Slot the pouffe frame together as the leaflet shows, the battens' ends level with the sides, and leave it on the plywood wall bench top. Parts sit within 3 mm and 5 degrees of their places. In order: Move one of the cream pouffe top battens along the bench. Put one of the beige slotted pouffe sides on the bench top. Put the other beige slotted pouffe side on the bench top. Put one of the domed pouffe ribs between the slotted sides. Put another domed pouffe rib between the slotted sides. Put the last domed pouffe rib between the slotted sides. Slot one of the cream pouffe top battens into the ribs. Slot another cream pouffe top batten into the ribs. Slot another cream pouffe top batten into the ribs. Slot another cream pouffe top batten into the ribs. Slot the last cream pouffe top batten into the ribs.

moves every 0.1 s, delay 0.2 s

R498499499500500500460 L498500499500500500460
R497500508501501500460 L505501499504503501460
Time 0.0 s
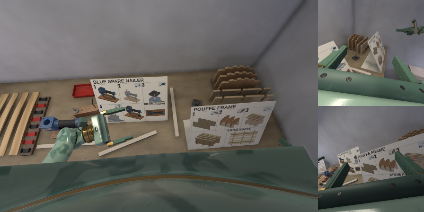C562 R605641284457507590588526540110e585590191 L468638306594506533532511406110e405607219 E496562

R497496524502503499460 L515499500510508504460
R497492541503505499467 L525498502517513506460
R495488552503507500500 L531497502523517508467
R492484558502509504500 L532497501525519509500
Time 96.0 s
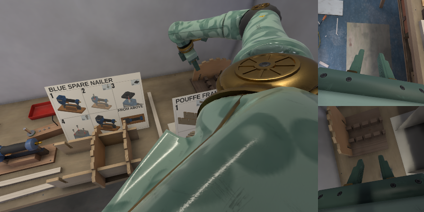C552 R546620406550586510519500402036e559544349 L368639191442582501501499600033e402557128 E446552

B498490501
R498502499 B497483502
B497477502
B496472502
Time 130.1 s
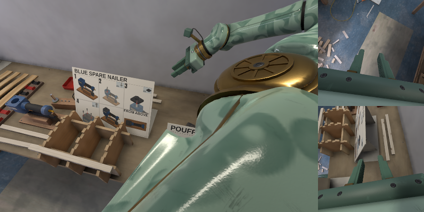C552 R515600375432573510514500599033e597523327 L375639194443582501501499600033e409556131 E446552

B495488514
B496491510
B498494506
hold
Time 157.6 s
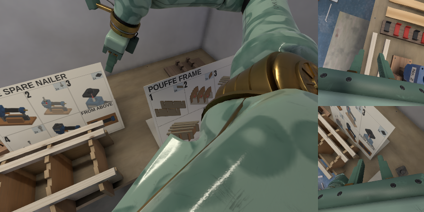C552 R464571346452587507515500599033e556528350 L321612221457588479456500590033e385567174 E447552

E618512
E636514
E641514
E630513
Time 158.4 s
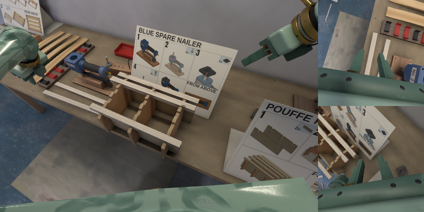C556 R570570331476587543588500548033e629527260 L384611369457588522545500589033e385566289 E500557

hold
hold
hold
hold
L499505504
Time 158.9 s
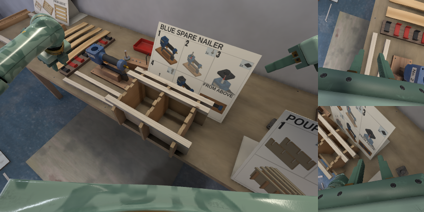C557 R575570327479587544590500543033e630526253 L392611376459588524550500587033e389566296 E503557

L502517504
L505531504
L509543505
L510549505500501500500
L510552505
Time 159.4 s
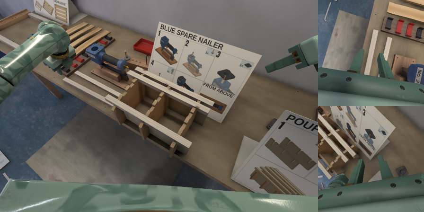C557 R575570327479587544590500543033e630526253 L394621376459588524550500587033e392569296 E503557

L509551504
L506545505
L502538505
L500530504
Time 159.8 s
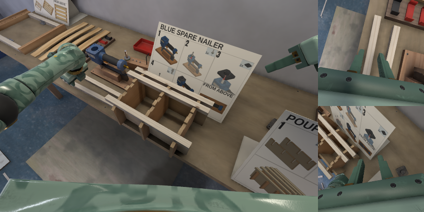C557 R575570327479587544590500543033e630526253 L398640376459588524550500586033e400576298 E503557

L499523504
L499515505
hold
hold
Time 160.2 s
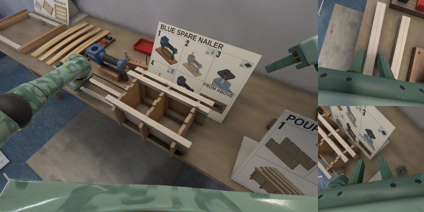C557 R575570327479587544590500543033e630526253 L398649376459588524551500586033e405578299 E503557

hold
hold
L499504504500500500500
L499504504500500500467
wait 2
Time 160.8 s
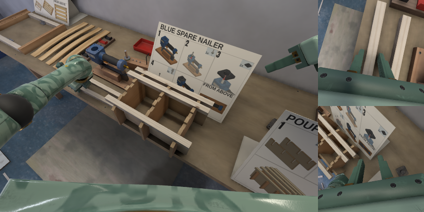C557 R575570327479587544590500543033e630526253 L399648376459588525551499586029e404578298 E503557

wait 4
L499505505
L499505507
L500505507
hold
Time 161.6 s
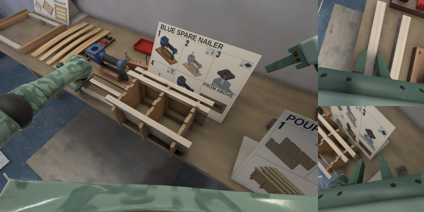C557 R575570327479587544590500543033e630526253 L398648377459588525551499586021e405578299 E503557

hold
hold
L499493504
L499480504
L499470506
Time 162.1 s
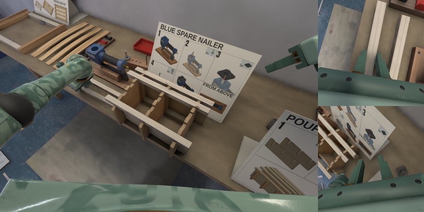C557 R575570327479587544590500543033e630526253 L399648377459588525551499586021e404578299 E503557

L500466507499500499500
L504458509499500498500
L509451508498500497500
L516448502e490483504
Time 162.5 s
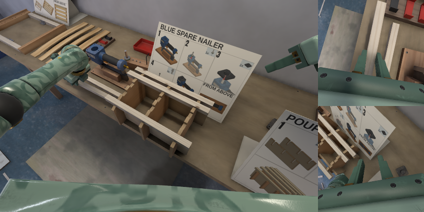C557 R575570327479587544590500543033e630526253 L400634378459588525551499586021e398573298 E503557

L523451493498501499500
L530458483498502499500
L536466477
L540475473499501500500
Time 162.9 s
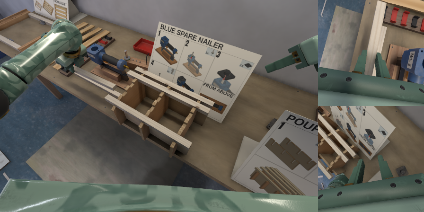C557 R575570327479587544590500543033e630526253 L408612376462589525552499585021e394568299 E503557

L544483472499501500500e505491508
L546488472e507481514
L548492472498501499500e509467521
L550495471e514458525
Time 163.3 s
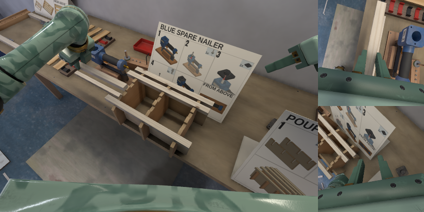C557 R575570327479587544590500543033e630526253 L426600363462589526554498584021e394566300 E503557

L551498470e522456527
L551500470
L551502471499500500500
L551504471
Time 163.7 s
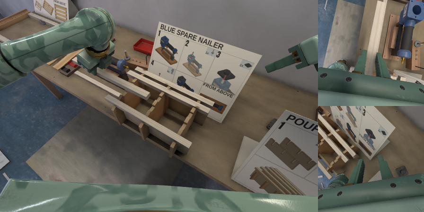C557 R575570327479587544590500543033e630526253 L447597350463589526555499584021e399554308 E503557

L550507472
L547512473500500501500e559484519
L543517475
L532519481501500501500
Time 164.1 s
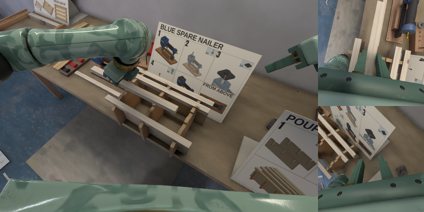C557 R575570327479587544590500543033e630526253 L469598337462589526555499584021e415548315 E503557

L519517489
L508511495
hold
hold
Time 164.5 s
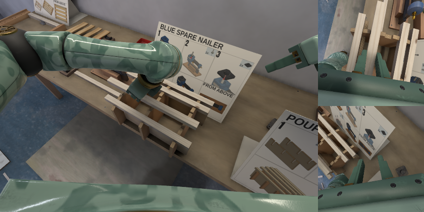C557 R575570327479587544590500543033e630526253 L480605329460587527555499584021e425549316 E503557

L500502502
hold
hold
L499508502500501500500
L499513502
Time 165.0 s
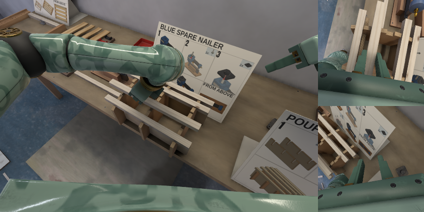C557 R575570327479587544590500543033e630526253 L481605329460588527555499584021e425550316 E503557

L500514502499501501500
L500512503499501500500
L500511503
L499510502
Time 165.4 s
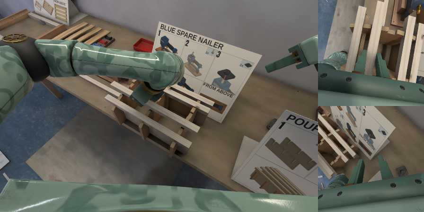C557 R575570327479587544590500543033e630526253 L481609329459587527556500583021e426553315 E503557

L499511502
L499511502
hold
hold
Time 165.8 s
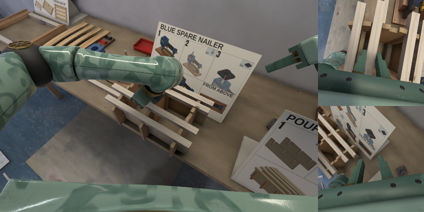C557 R575570327479587544590500543033e630526253 L481612329460588527556500583022e426556315 E503557

hold
L498502502500500500500
hold
hold
hold
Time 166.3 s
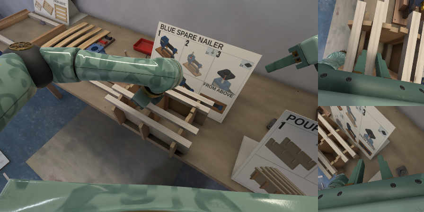C557 R575570327479587544590500543033e630526253 L481612329460588527556500583021e426556315 E503557

L499502502500500500515
L499502502500500500512
hold
hold
hold
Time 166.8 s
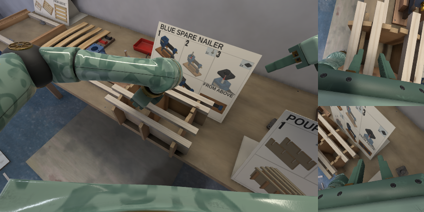C557 R575570327479587544590500543033e630526253 L481612329460587527556500583033e426556315 E503557

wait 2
L500492502
L500478502
L493469509501500498500
L483468518503500496500
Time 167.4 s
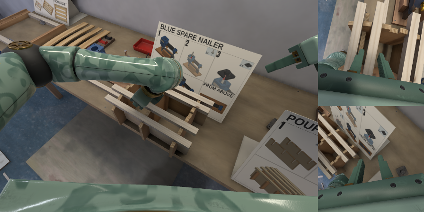C557 R575570327479587544590500543033e630526253 L481609329460587527556499583033e426551316 E503557

L470480528504500494500e479490498
L459495535505500494500e471508492
L452507538504499496500e471516489
L451510538504499498500
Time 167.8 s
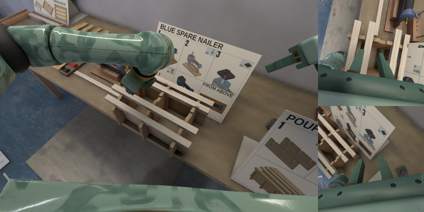C557 R575570327479587544590500543033e630526253 L472598337465588532555492583033e411550313 E503557

L451512538504499499500
L450513536504499499500
L448513535
L448513534502500499500
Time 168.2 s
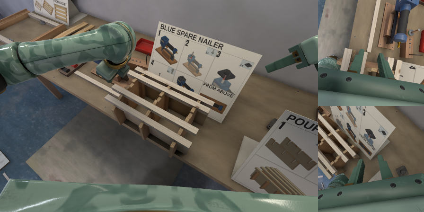C557 R575570327479587544590500543033e630526253 L452601352467587536554486583033e397558305 E503557

L448514534502500499500
L448514534502500499500
L448513533502500499500
L448513533
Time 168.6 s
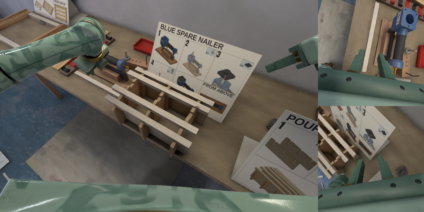C557 R575570327479587544590500543033e630526253 L431605366468587538553483583033e389560298 E503557

L450513532501500499500
L453513531501500498500
L462511526
L472509520501500499500
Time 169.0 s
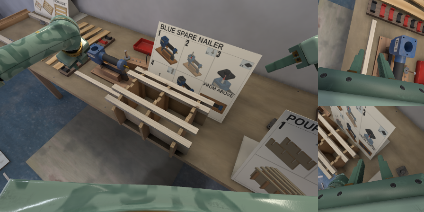C557 R575570327479587544590500543033e630526253 L410609378469586540553481583033e386560296 E503557

L485507513
L494505507
hold
hold
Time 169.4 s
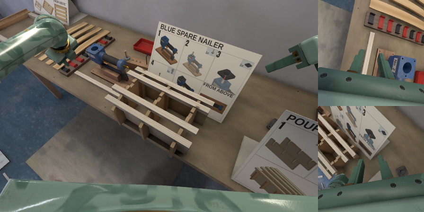C557 R575570327479587544590500543033e630526253 L400611384470586541552479583033e387560297 E503557

L503517503500500500500
L507531504
L511542506
L514548507
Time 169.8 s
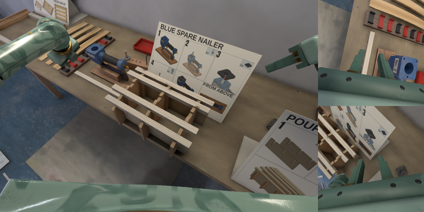C557 R575570327479587544590500543033e630526253 L402617385470586541552479583033e389563298 E503557

L514551506
L512549507
L509543508
L505536509
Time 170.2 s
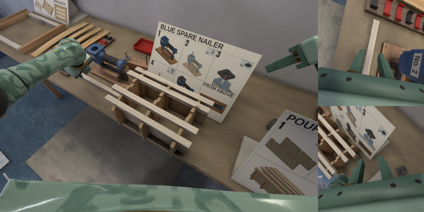C557 R575570327479587544590500543033e630526253 L408636386470586541552479583033e398570300 E503557

L502528509
L501522508
L501515507
hold
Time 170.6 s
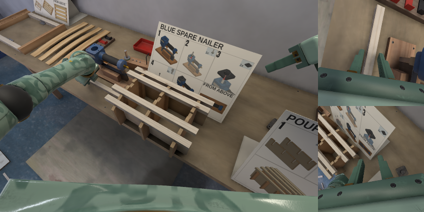C557 R575570327479587544590500543033e630526253 L409647388470586541552479583033e407574302 E503557

hold
hold
L498504505500500499467
hold
L499505504500500500500
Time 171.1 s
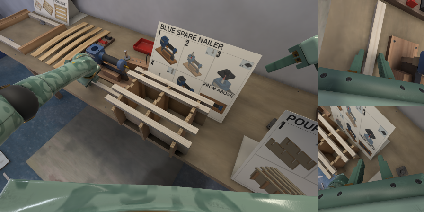C557 R575570327479587544590500543033e630526253 L410648388470586541552479583033e408575302 E503557

hold
hold
hold
L498497502
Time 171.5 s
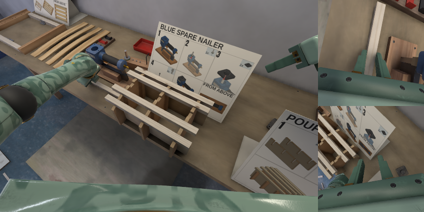C557 R575570327479587544590500543033e630526253 L410647388470586542552478582022e407574302 E503557

L497485500
L494474499
L494467500498500499500
L493457505497500499500e478477500
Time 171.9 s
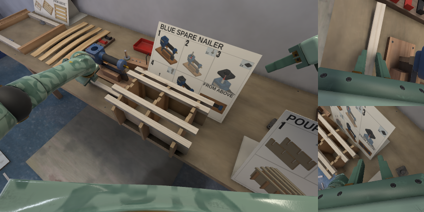C557 R575570327479587544590500543033e630526253 L409642387470586542552478582021e401572300 E503557

L493448510496500499500
L499444511495500500500
L508444508494500501500
L524452497495500503500
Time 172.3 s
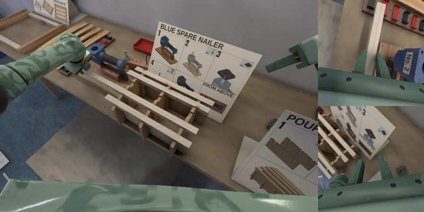C557 R575570327479587544590500543033e630526253 L407622388471587539552480583021e395563302 E503557

L538462486496500504500
L547474477497500503500
L550482474497501502500
L552488472497501501500e516490511
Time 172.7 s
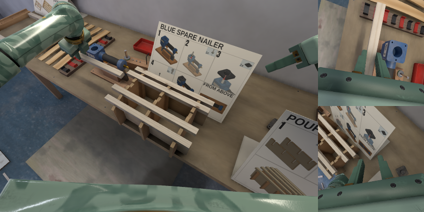C557 R575570327479587544590500543033e630526253 L419602384467588534553487584021e397558305 E503557

L554491471497500500500e521488514
L553494470497500500500
L553496469496500500500
L554497469496500500500
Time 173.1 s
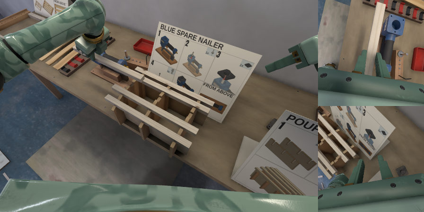C557 R575570327479587544590500543033e630526253 L442596371466588532554490583021e402556308 E503557

L555500468497500500500
L554504467497501501500
L552507466497501501500
L548512467497501502500
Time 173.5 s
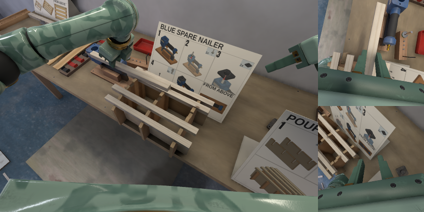C557 R575570327479587544590500543033e630526253 L464595356466589529554493584021e414551314 E503557

L543516469497500503500
L532517476498500503500e550493505
L520516484499501502500
L510512492
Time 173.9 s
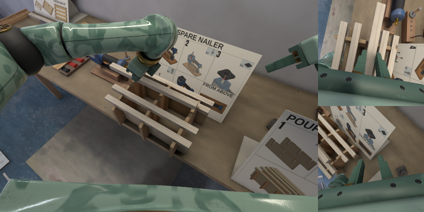C557 R575570327479587544590500543033e630526253 L483599342462588527555499583021e429548317 E503557

hold
hold
hold
hold
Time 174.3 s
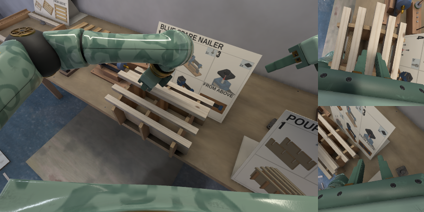C557 R575570327479587544590500543033e630526253 L487602339461588527556500583021e432550317 E503557

L499507502
L499513502499500500500
L499515502
L499513502
L500511502
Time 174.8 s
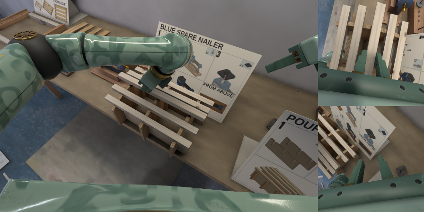C557 R575570327479587544590500543033e630526253 L487606339460588526556500583021e432552316 E503557

L500510502
L499510502
L499509502
hold
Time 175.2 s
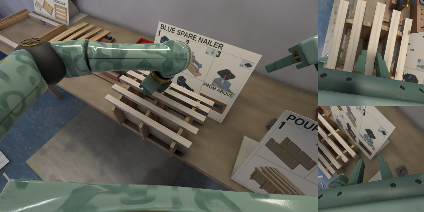C557 R575570327479587544590500543033e630526253 L487609339461588526556500583021e433555315 E503557

hold
hold
L499504502499500500515
L499504502500500499512
hold
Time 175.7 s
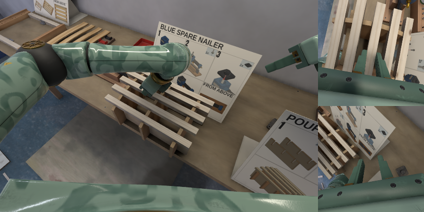C557 R575570327479587544590500543033e630526253 L487610339460588526556500583025e433556315 E503557

hold
L499502501499500500500
hold
L500495502
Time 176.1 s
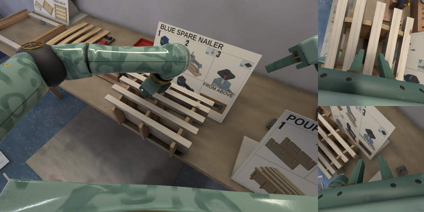C557 R575570327479587544590500543033e630526253 L487610339461588526556500583033e432556315 E503557

L500483502
L498470503
L495461504
L492455506e510456505
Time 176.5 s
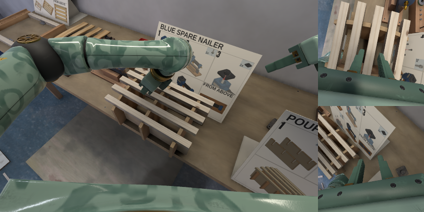C557 R575570327479587544590500543033e630526253 L487603339461588526556500583033e432550317 E503557

L488454509e509451503
L486457510e506446500
L485459511e507452498
L487464510
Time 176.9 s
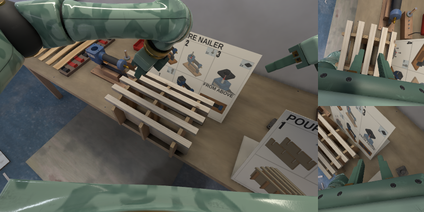C557 R575570327479587544590500543033e630526253 L483584342461588526556500583033e428533318 E503557

L490473508
L493484506
L496494504e516479498
hold
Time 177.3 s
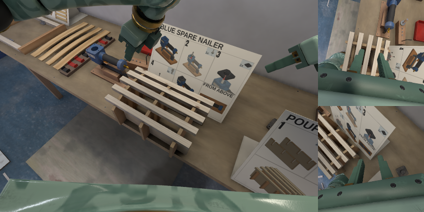C557 R575570327479587544590500543033e630526253 L479571344461588526556500583033e424524316 E503557

hold
hold
hold
hold
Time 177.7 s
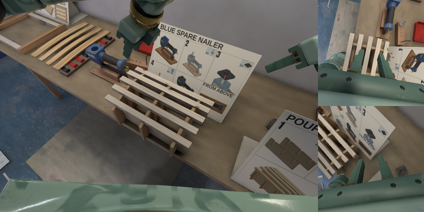C557 R575570327479587544590500543033e630526253 L479571345461588526556500583033e424523316 E503557

hold
hold
hold
hold
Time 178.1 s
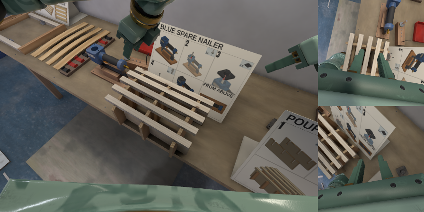C557 R575570327479587544590500543033e630526253 L479571345461588526556500583033e424523316 E503557

hold
hold
hold
hold
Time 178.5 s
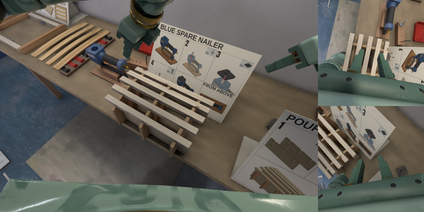C557 R575570327479587544590500543033e630526253 L479571345461588526556500583033e424523316 E503557

done
